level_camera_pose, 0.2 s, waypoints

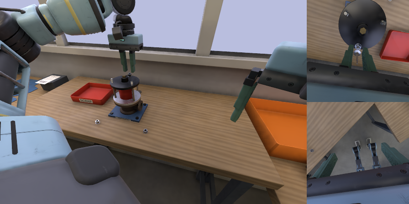R 196 150 128, 0 100 0, 70 0 -71, 110. L -96 176 473, 0 100 0, -96 0 28, 22. Camera 357, 0 58 81, 100 0 0
R549537282500600500570500429110 L476544368500600500404500528022

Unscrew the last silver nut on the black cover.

L476546368
